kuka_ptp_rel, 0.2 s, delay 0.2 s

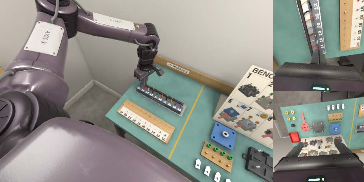R joints -25 140 23 98 -70 42 127, 482 -353 322, 0 0 -100, 0 100 0, 110. L joints 101 45 -120 92 -67 7 -148, 511 266 82, 0 0 -100, -97 24 0, 4. Torso joints 819. Base. Head 35 54. Camera 116 41 640, 47 33 -81, 57 -82 0

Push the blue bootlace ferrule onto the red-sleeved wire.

R: PTP_REL {A1 -0.15, A2 0.11, A3 0.03, A4 -0.16, A5 0.04, A6 0.06, A7 -0.02}
L: PTP_REL {A1 -0.24, A2 -0.13, A3 -0.06, A4 -0.28, A5 0.19, A6 -0.04, A7 -0.08}
L: GRIP(0.0)
